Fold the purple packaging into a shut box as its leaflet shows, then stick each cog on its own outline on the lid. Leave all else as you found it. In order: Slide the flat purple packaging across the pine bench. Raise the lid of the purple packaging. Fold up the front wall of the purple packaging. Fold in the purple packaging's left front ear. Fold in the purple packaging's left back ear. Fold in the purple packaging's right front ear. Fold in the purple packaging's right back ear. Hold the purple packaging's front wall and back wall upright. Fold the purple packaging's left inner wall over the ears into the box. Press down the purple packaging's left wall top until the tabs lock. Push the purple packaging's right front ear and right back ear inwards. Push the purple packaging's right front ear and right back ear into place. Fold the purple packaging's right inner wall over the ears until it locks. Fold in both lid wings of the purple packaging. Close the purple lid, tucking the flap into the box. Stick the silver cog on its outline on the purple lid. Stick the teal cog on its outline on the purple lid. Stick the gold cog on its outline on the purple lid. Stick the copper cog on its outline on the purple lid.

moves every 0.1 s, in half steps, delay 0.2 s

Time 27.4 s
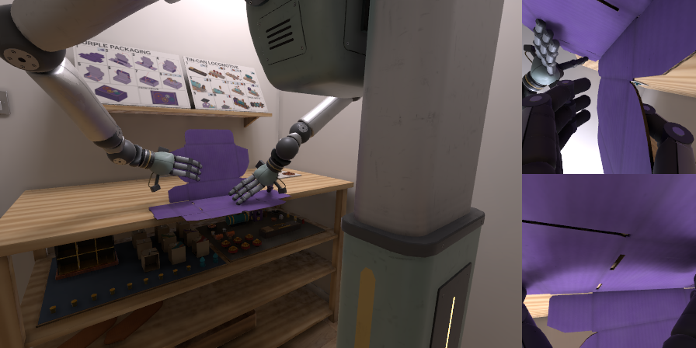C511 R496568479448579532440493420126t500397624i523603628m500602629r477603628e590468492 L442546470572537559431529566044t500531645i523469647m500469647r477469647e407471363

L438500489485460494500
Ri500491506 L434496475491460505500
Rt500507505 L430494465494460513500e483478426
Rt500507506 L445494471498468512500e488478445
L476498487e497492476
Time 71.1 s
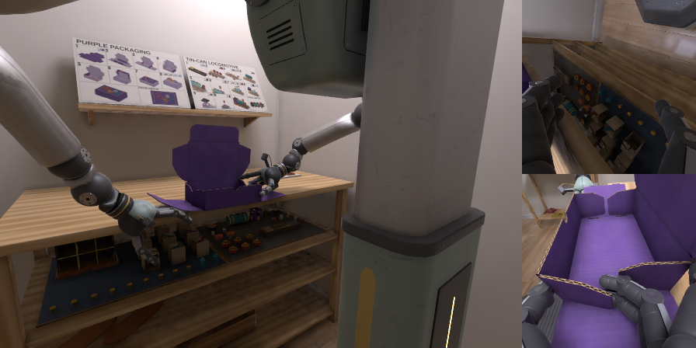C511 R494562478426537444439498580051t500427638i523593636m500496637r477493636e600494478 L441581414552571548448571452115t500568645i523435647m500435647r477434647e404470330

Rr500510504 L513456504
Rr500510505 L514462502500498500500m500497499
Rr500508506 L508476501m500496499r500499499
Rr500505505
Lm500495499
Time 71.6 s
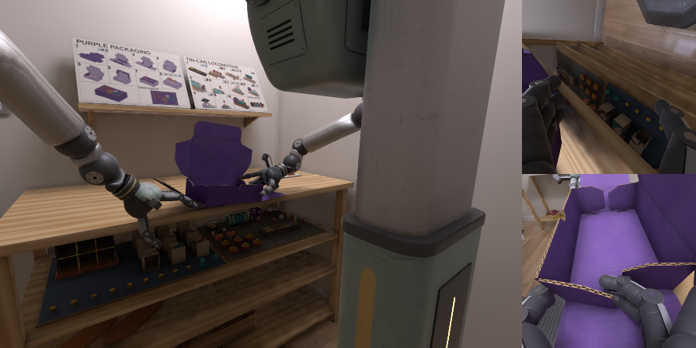C511 R494562477426536443439499579050t500429638i523598633m500496637r477497636e600494478 L444570416551572548447569451114t500568645i523435647m500436647r477435647e403464327

hold
Lr500498500
Lr500499500
hold
hold
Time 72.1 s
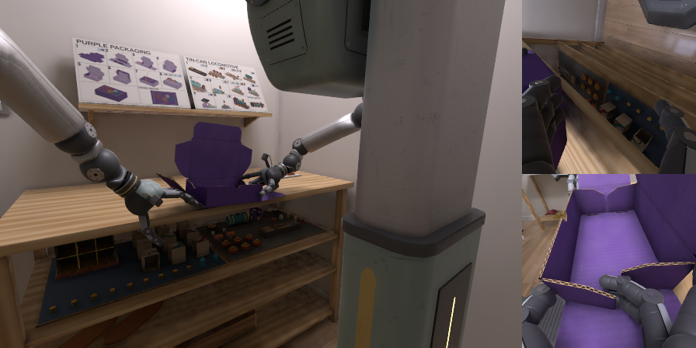C511 R494563477426537444439499579048t500430639i523596634m500496637r477497635e600494478 L444569416551572548447570451116t500568645i523435647m500434647r477434646e403463327

Lm500497498
L500496498t500498500i500501499m500500499r500502500
L494490487500496500500t500494500i500504499m500504499r500506500
L486484476500492500500t500491500i500507500m500507500r500509500
Rr500498502 L482482476t500490500i500509500m500509500r500510500
Rr500496502 L483480482500500500500t500492500i500511500m500509500r500511500
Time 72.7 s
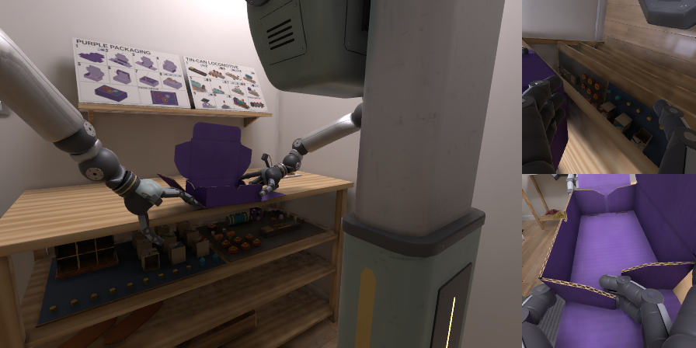C511 R494563477426537444439499579048t500430639i523596634m500496637r477496635e600494478 L444568414550572548448570450111t500565645i523436647m500437647r477436647e403462325

Rr500494501 L484480490t500493500i500511500m500510500r500510500
Rr500494500 L489480495500502500500t500494500i500511500m500511500r500510500
Rr500495501 L496480499t500493500i500511500m500511500r500511500
L502480502500502498500t500492500i500511500m500511500r500510500
L507480507502502498500t500491500i500505500m500505500r500505500
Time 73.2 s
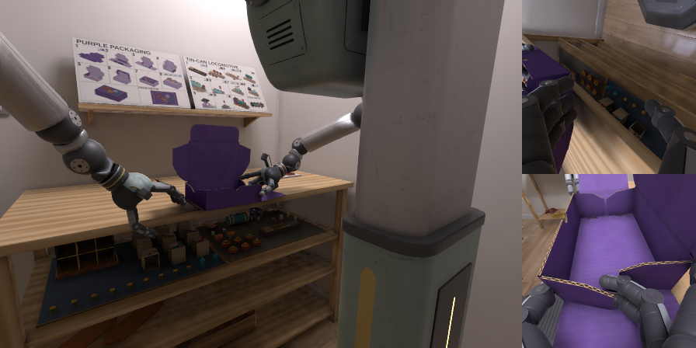C511 R493563477426537444439499580050t500429638i523593636m500496637r477494635e600494478 L439563410549572549449569450085t500554645i523452647m500452647r477453647e404458319

L510482513504502497500t500491500i500505500m500505500r500503500
R503522490500498498500 L512482514503504495500t500491500
R503522490499498496500 L512484514503504495500t500499500i500503500m500503500r500503500
R503522490501498496500 L512486516503502495500t500489499i500508499m500507499r500507499
R503522490501498496500 L514490516505502495500t500480496i500512498m500511498r500510498
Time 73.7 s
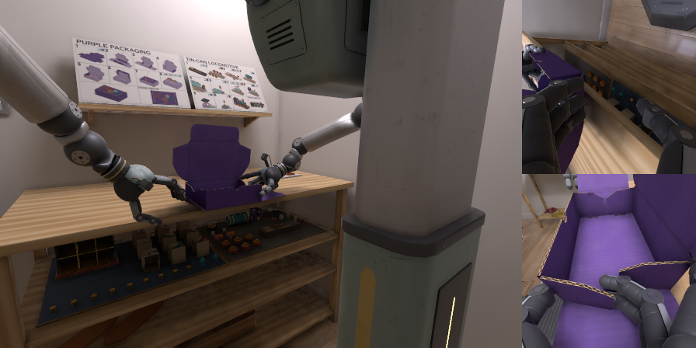C511 R493563478426538444439499580050t500428638i523593636m500496637r477494636e600493478 L441558412552570549449572452063t500543645i523462647m500463647r477463647e404457318

R503522490501498494500 L512492516505504495500t500482497i500509499m500507499r500507499
R503522490501498494500 L510494515503504495500t500504500i500494501m500492501r500492501
R503522490501500496500 L506494515503504495500m500487502r500488502
R505522489501500496500 L506496517503504495500t500511502i500492501m500487501r500487501
R505522489501498494500 L507496519503504495500m500491500r500492500
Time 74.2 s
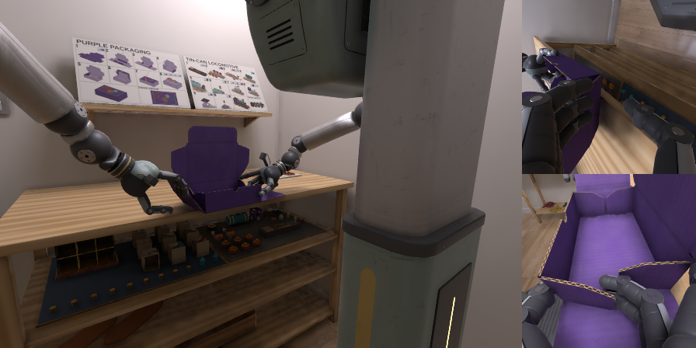C511 R493563477428542445439499579050t500428638i523593636m500496637r477493636e601493479 L445555416556565550451576457039t500528643i523471646m500472646r477471646e404458321

L507496519503506495500m500494500r500495500
L505496518504506497500t500501500m500497500
R505522489500498498500 L505496518504504497500r500498500
L504498514502502498500m500499500
Rr500504502 Lm500500501r500499500
